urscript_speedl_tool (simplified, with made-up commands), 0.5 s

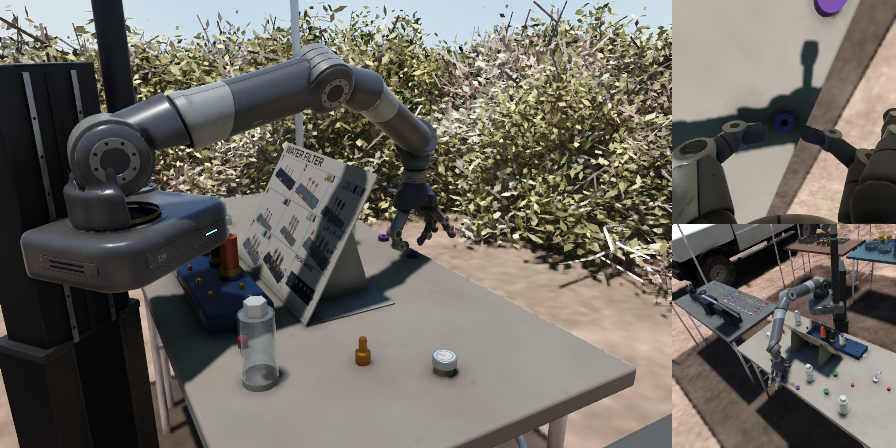R 191 487 1300, 0 100 0, 75 0 66, 40, tips 0 -33 157, 30 125 157, 0 30 160, -30 124 157. Base. Camera 518, -1 31 95, 100 2 0

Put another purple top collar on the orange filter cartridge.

speedl(in_tool([0.001, 0.000, 0.038, 0.00, 0.00, 0.00]), a=5)
rq_move(188)
set_thumb([0.000, 0.000, 0.000])
set_index([0.000, 0.000, 0.000])
set_middle([0.000, 0.000, 0.000])
set_ring([0.000, 0.000, 0.000])
set_base([0.000, 0.000, 0.000])
